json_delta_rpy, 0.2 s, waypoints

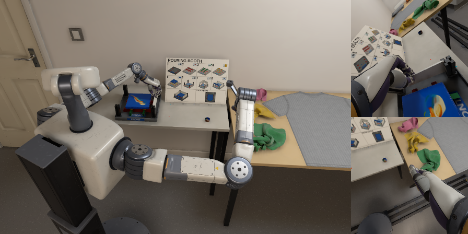R 541 -391 1054, -24 48 -84, 85 -31 -42, 28, tips 55 104 74, 26 141 101, 4 153 102, -18 145 98, -40 123 85. L 729 143 911, 1 -6 -100, -52 85 -5, 0, tips 14 -39 125, 24 -51 126, 6 -54 125, -10 -43 56, -22 -42 50. Base. Camera -362 -614 1846, 67 37 -65, 48 -88 -1

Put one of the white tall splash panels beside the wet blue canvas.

{"right": {"position": {"x": -0.1, "y": -0.2, "z": -0.3}, "index": {"index_x": 0.7, "index_y": 2.7, "index_z": -3.6}, "middle": {"middle_x": 0.0, "middle_y": -0.9, "middle_z": 0.8}, "ring": {"ring_x": -0.1, "ring_y": 0.1, "ring_z": 0.2}}, "left": {"position": {"x": -0.9, "y": 0.5, "z": -12.9}, "rotation": {"roll": 0.0, "pitch": 0.0, "yaw": 0.1}, "thumb": {"thumb_x": 2.5, "thumb_y": -18.2, "thumb_z": -7.3}, "index": {"index_x": -2.6, "index_y": 10.4, "index_z": -4.6}, "middle": {"middle_x": -0.6, "middle_y": 6.6, "middle_z": -3.4}, "ring": {"ring_x": -0.3, "ring_y": 0.6, "ring_z": 0.2}, "little": {"little_x": 0.7, "little_y": 0.8, "little_z": 0.7}}, "base": {"forward": 0.1, "left": -0.2, "turn_left": 0.0}}
